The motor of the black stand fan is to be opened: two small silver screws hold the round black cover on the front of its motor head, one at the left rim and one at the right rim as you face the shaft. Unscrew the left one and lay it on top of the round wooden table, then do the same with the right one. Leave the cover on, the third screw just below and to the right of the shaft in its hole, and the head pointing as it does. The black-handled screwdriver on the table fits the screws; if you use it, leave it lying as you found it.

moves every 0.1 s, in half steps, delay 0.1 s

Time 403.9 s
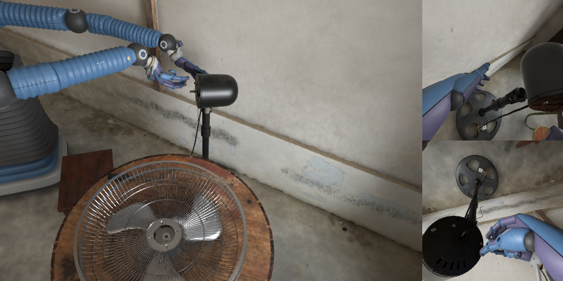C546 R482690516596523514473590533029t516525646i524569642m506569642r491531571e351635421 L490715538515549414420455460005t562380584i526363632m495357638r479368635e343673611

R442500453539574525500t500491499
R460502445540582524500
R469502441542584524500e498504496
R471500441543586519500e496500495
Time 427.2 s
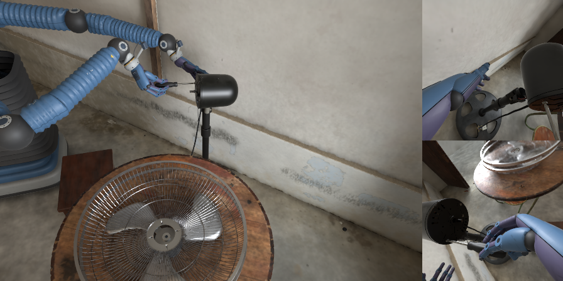C546 R462697515571556543508554416017t515524645i524554643m507559643r491535558e353672415 L490715538515549414420455460005t562380584i526363632m495357638r479368635e343674611

hold
R499494503
hold
R499496503492500497500
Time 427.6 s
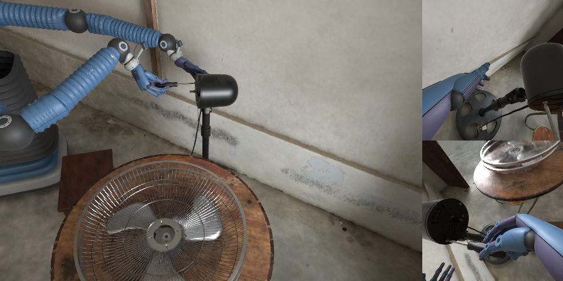C546 R462697515571556543508554416017t515524645i524554643m507559643r491535558e353672415 L490715538515549414420455460005t562380584i526363632m495357638r479368635e343674611

R500494504476498495500
R499494507465498493500
R499494507460498493500t504527498
R499496507460498493500
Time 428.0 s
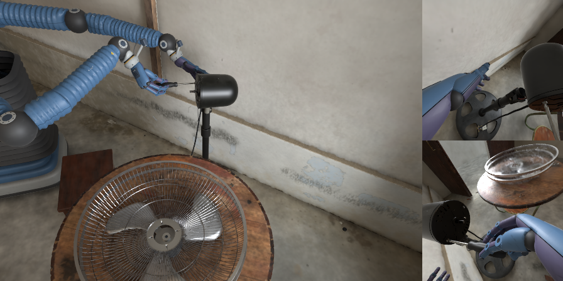C546 R462697515573560533511538408017t514524645i524554643m507559643r491535558e355671418 L490714538515549414420455460005t562380584i526363632m495357638r479368635e343674611

R499494509460498493500
R499496507460498493500
R499496507460498493500
R499496509460500493500
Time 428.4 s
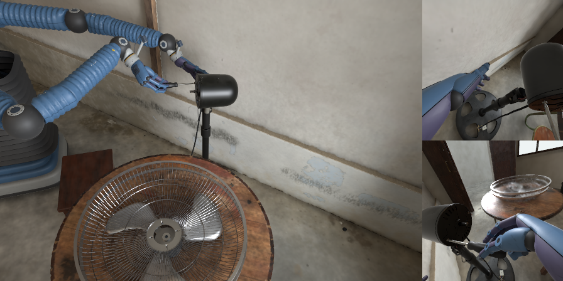C546 R462697515575564516513510401017t515524645i524554643m507559643r491535558e359669424 L489715538515549414420455460005t562380584i526363632m495357638r479368635e343674611

R499498509459500491500
R499500507459498491500
R500500506460498493500
R499498507460498493500
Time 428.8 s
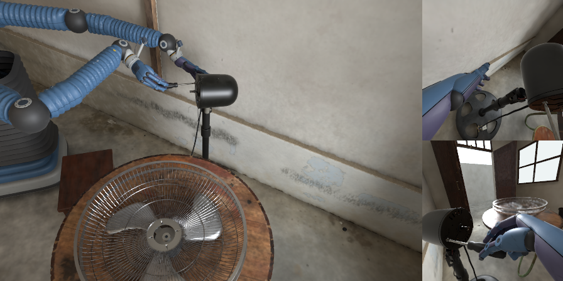C546 R462697515579562499514480403017t515524645i524554643m507559643r491535558e362667430 L489715538515549414420455460005t562380584i526363632m495357638r479368635e343674611

R499498507460498493500
R500500506460498493500
R500500506460498493500
R500500504460498493500
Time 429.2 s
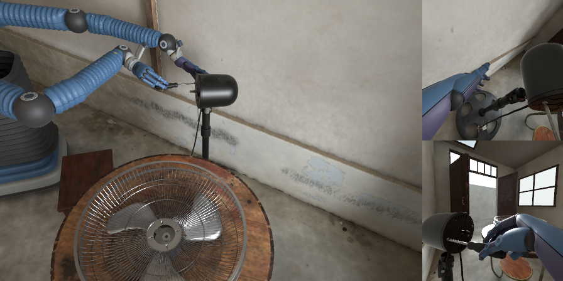C546 R462697515582555483514453413017t515524645i524554643m507559643r491535558e364665434 L489715538515549414420455460005t562380584i526363632m495357638r479368635e343674611

R500500504460498493500
R500502504460498493500
R500502504460498493500
R501502502459498491500
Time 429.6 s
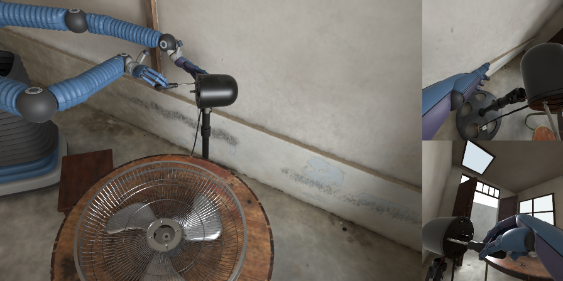C546 R462697515584544470512430430017t515524645i524554643m507559643r491535558e366663438 L489715538515549414420455460005t562380584i526363632m495357638r479368635e343674611

R501502502459498491500
R500502504458500493500
R500500504458500493500
R501500502460498493500
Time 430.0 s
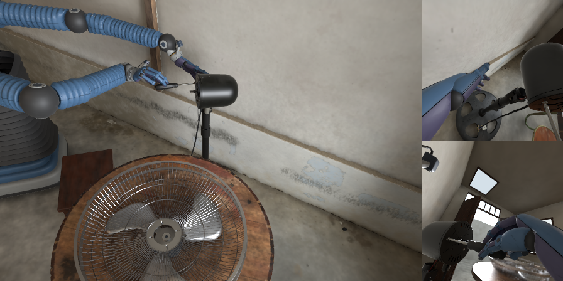C546 R462697516587530460508412453017t516524645i524554643m507559643r491535558e367661441 L490715538515549414420455460005t562380584i526363632m495357638r479368635e343674611

R500502500460498493500
R500504500460498493500
R501502502458498493500
R501500502458498493500
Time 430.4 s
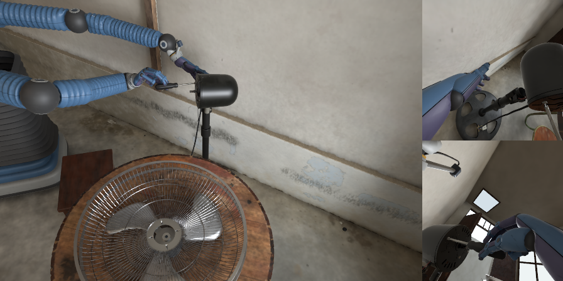C546 R462698515588513455504402480017t516524645i524554643m507559643r491535558e368658443 L490715538515549414420455460005t562380584i526363632m495357638r479368635e343674611

R502502499460498493500
R501502497460498493500
R501502497460498493500
R501502497460498493500
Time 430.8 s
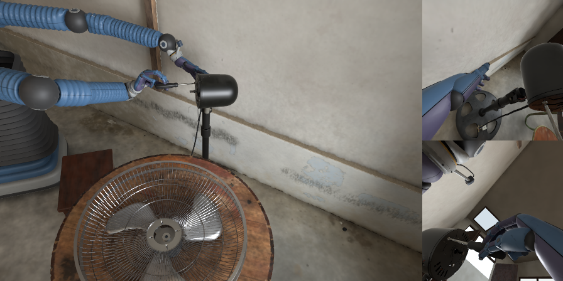C546 R462698515589495455499400509017t516524645i524554643m507559643r491535558e368655445 L489715538515549414420455460005t562380584i526363632m495357638r479368635e343674611

R501502497460498493500
R501500497458498493500
R501502497458498493500t501527498i498490496m499487494
R501500497460500493500
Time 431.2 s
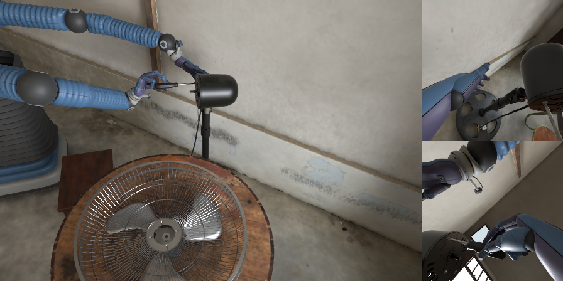C546 R462698515589478460493407537017t516524645i524554643m507559643r491535558e368651445 L490715538515549414420455460005t562380584i526363632m495357638r479368635e343674611

R501500497461500494500
R500498496461498494500
R502500495460498493500
R502500495458498493500
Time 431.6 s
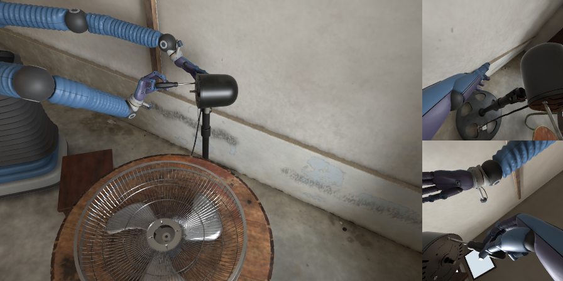C546 R462698515588463470489422561017t515525645i524554643m506559643r491535558e367647445 L490715538515549414420455460005t562380584i526363632m495357638r479368635e343674611

R501500493459498495500
R501498493460498493500
R500498496460498493500
R501498497467500494500
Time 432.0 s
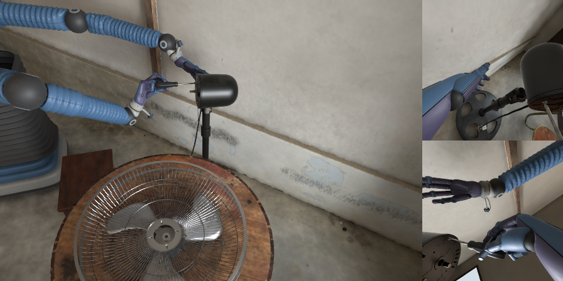C546 R462698515586452483484443581017t516525645i524554643m506559643r491535558e364648436 L490715538515549414420455460005t562380584i526363632m495357638r479368635e343674611

hold
R500494500494500500500
hold
Rt500526498
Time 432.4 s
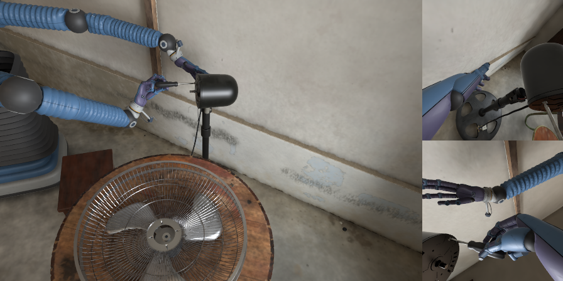C546 R462698515585449488484452586017t516525645i524554643m506559643r491535558e361648432 L490715538515549414420455460005t562380584i526363632m495357638r479368635e343674611

R498494501500500500500
R496496500
R493496499e500518494
R490496498e497524486
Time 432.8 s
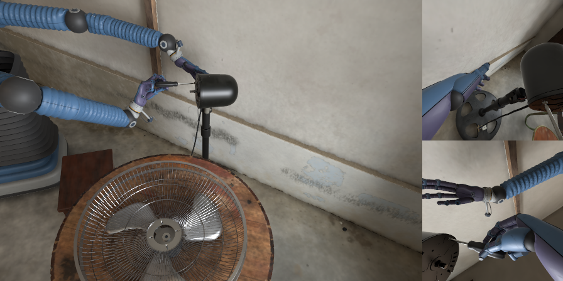C546 R462698515585449489483452586017t515525645i524554643m506559643r491535558e361648432 L490715538515549414420455460005t562380584i526363632m495357638r479368635e343674611

R491490499499502503500e496526484
R491478504501504513500e486516471
R490458513504510526500e472506453
R493430516509516544500e462506440
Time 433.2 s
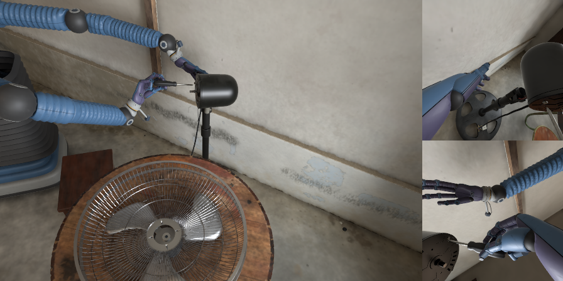C546 R461696514588455486489451586017t514525645i524554643m506559643r491535558e358651426 L490715538515549414420455460005t562380584i526363632m495357638r479368635e343674611

R496410521512520556500e457506438
R505414524512520560500e468508455
R523414523512518560500e489500485
R533424521511518558500e504488509
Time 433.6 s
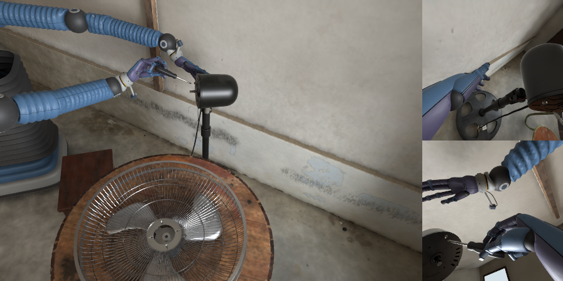C546 R462681518595494470522446581017t514525645i524554643m506559643r491535558e350651414 L490714538515549414420455460005t562380584i526363632m495357638r479368635e343673611

R540432518511518558500 L493502503
R547428515512518556500
R554432510513520557500 L490490502
R562446509513520557500e532454567
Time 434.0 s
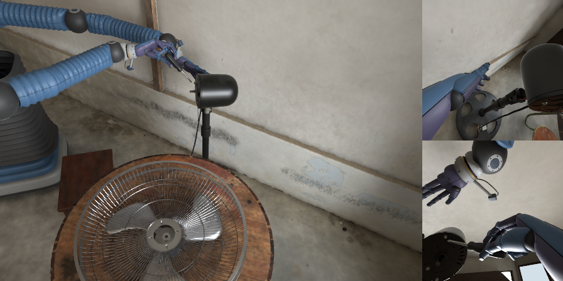C546 R471670520584535459554455571017t514525645i524554643m506560643r491535558e351643418 L490714538515549414420455460005t562380584i526363632m495357638r479368635e343673610

R567454509511520554500
R565470506509516548500
R554476504508512536500
R536486503505508522500 L492492501
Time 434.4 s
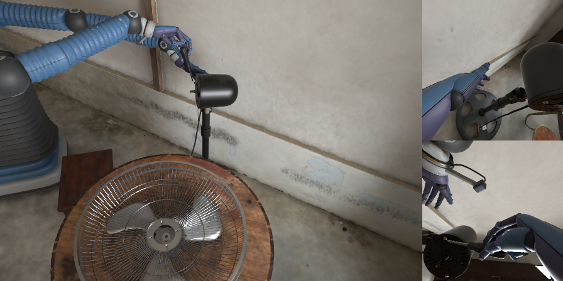C546 R484664521559566453576475560017t514525645i524554643m506560643r491535558e357632433 L490715538515549414420455460005t562380584i526363632m495357638r479368635e343674611

R516494502502504510500
hold
hold
hold
R498494501
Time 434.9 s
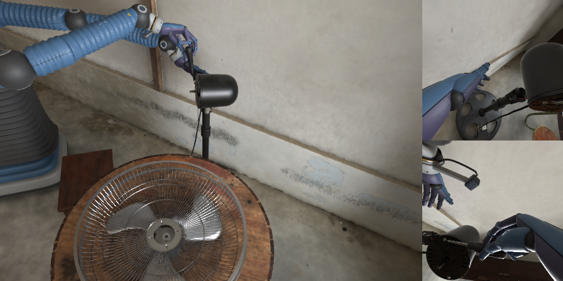C546 R487664521553571453579479558017t514525645i524554643m506560643r491535558e360630439 L490715538515549414420455460005t562380584i526363632m495357638r479368635e343674611

hold
hold
R499498503
R502500504 L490494502
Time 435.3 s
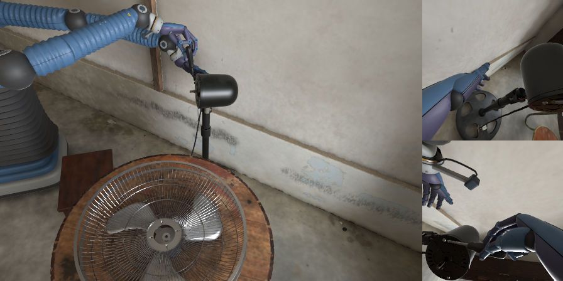C546 R488664521553571453579479558017t514525645i524554643m506560643r491535558e360630439 L490715538515549414420455460005t562380584i526363632m495357638r479368635e343674610

R502500504
R502500504
hold
hold
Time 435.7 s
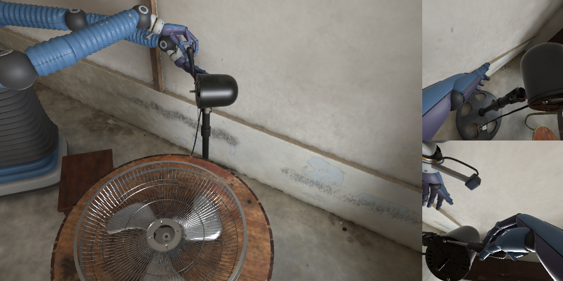C546 R489665522553571453579479558017t514525645i524554643m506560643r491535558e361631440 L489715538515549414420455460005t562380584i526363632m495357638r479368635e343674611

Rt503526498
hold
L493494503
hold
hold
